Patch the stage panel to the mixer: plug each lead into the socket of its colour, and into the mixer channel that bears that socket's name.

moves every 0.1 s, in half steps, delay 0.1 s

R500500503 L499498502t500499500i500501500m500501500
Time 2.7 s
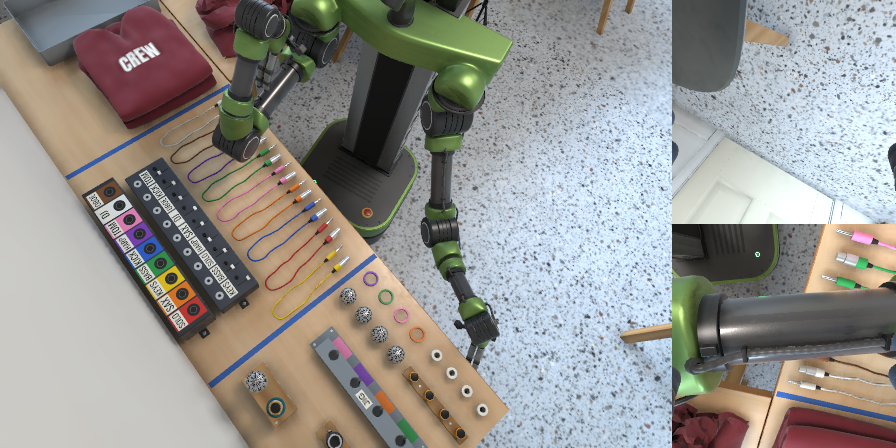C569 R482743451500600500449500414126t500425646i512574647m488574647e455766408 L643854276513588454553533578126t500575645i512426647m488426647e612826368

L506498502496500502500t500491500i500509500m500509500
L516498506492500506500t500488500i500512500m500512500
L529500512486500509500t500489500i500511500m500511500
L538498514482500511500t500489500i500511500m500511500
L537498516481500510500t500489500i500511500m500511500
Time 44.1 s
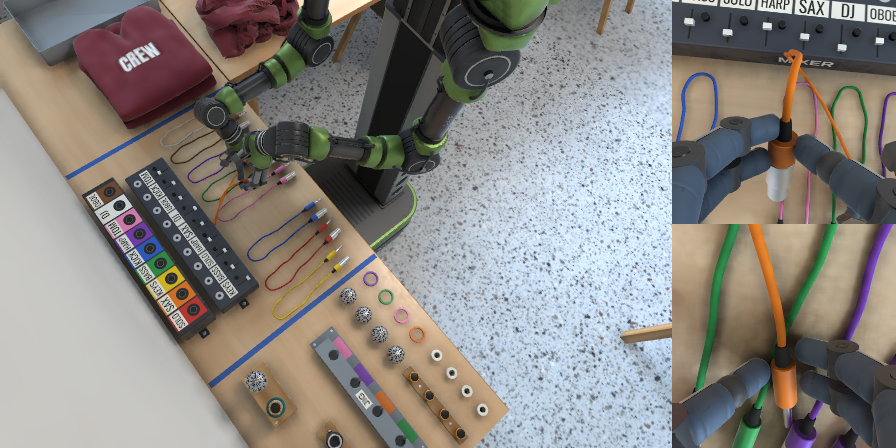C569 R455811415502600507411498545016t500483645i512515647m488516646e503745475 L462767377464589471436500577009t500514644i512490647m488486645e574745393

Rt500504500m500496500
Rt500504500i500495500m500501500
Rt500499500i500495500m500501500 L502498501
Rt500504499i500496499m500496499
Rt500512494i500490496m500489496
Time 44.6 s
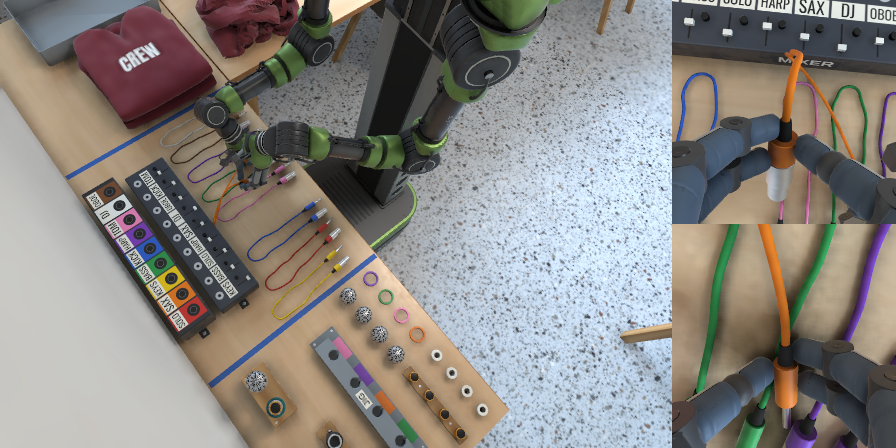C569 R455811415502600506411499546012t500486646i512513647m488515647e504745476 L462767377464589471436500577009t500514644i512490647m488486645e574745393

Rt500520490i500485493m500483493
Rt500521490i500484493m500483493
hold
hold
R503482500 L496494489497500503500
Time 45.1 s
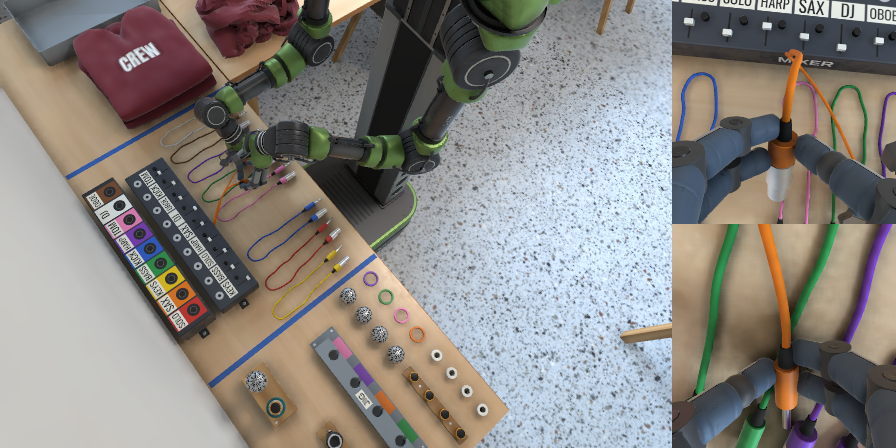C569 R455811415502600506411499546007t500488644i512511646m488513646e504745476 L462767377464589471436500577009t500514644i512490647m488486645e574745393

R503460497500500500500 L490488478495500506500
R493440481492500506500 L483480464492500509500
R485436463484502512500 L478476455490500512500
R473446440476504519500 L475470444488500514500
R466460426469508523500 L470466437486500517500
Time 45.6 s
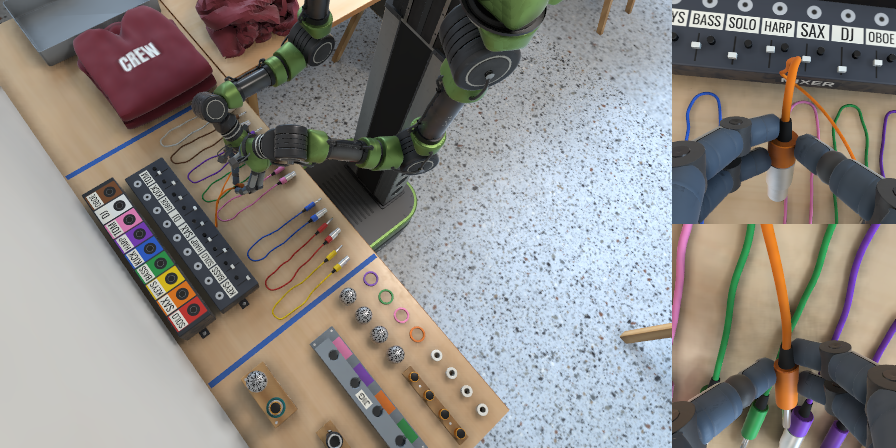C569 R454803412499600503411498546007t500488644i512511646m488513646e504745476 L459765372460586468437500577009t500514644i512490647m488486645e573745393

R461466416466508526500 L467464431484500518500
R460464415465508528500 L468464430484500518500
R460458415462508528500 L468464430484500518500
R460454418462508528500 L468464430481498518500
R460452421462508528500 L468466430481498518500
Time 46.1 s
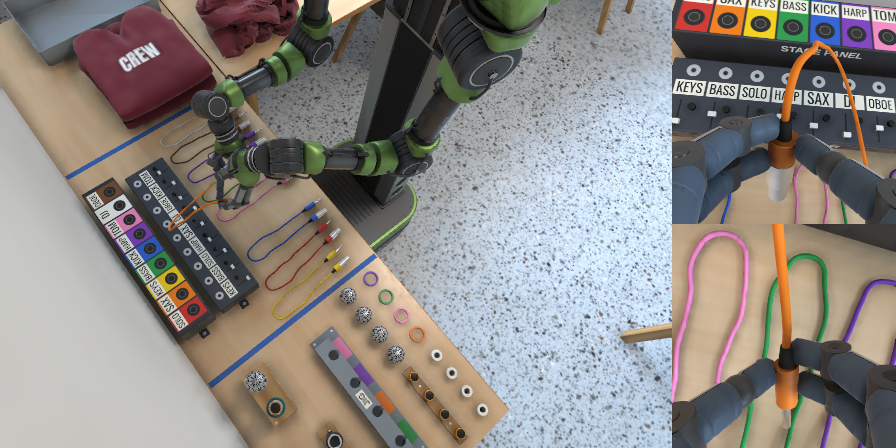C569 R445795394479596480415492552007t500488644i512511646m488513646e503745475 L451757357449576459437499578009t500514644i512490647m488486645e568745391

R461452423462508528500 L468466430483500520500
R461450426462508528500 L469468428483500520500
R464450429465508528500 L471472427482500521500
R464450432465508528500 L469474426482500521500
R466450436464506529500 L471478424480500523500
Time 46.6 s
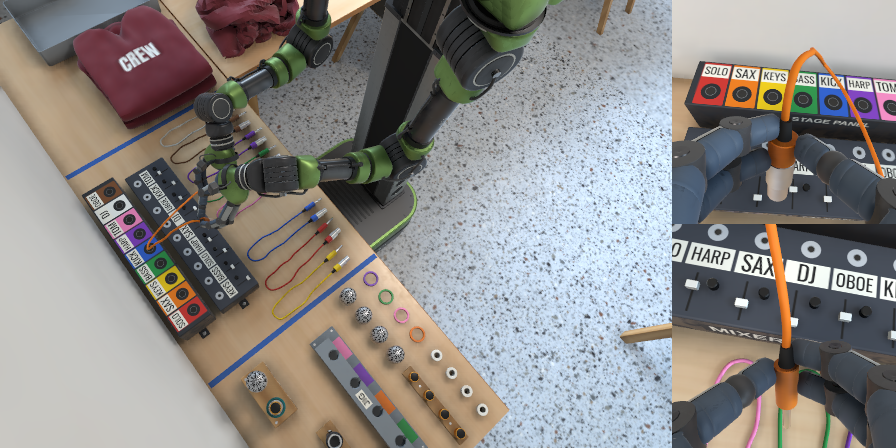C569 R434784377457580458421489560007t500488644i512511646m488513646e503745474 L443750341439562450437500577009t500514644i512490647m488486645e563744387

R467450440462506528500 L471484424480500523500
R470450443462508528500 L471490424479500524500
R471452448462508528500 L472500423480500523500
R475454452462508528500 L473510424480500523500
R478454455462508528500 L475524431482500521500
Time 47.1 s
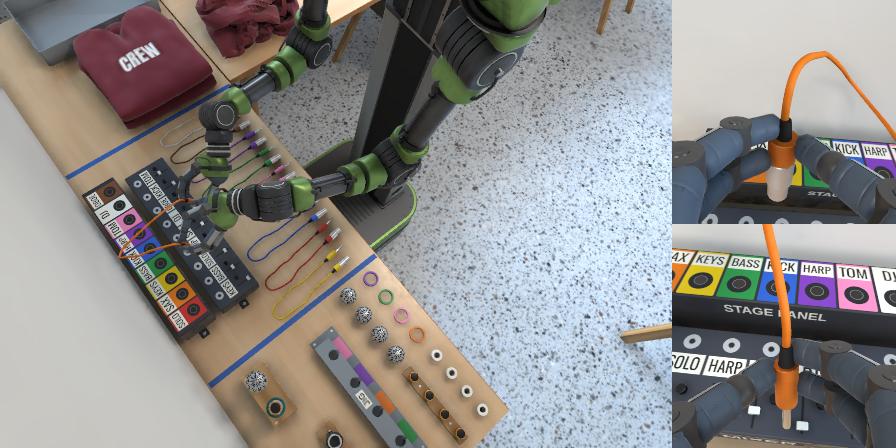C569 R426773363439556443427489567007t500488644i512511646m488513646e502745473 L435747324430543443437499578009t500514644i512490647m488486645e559743383

R480456459464508527500 L478536436481498518500
R483454464465508528500 L484548449484498515500
R487460470465506528500 L487556460490498512500
R488480474465506528500 L490560472492500509500
R487508478468506525500 L492564482
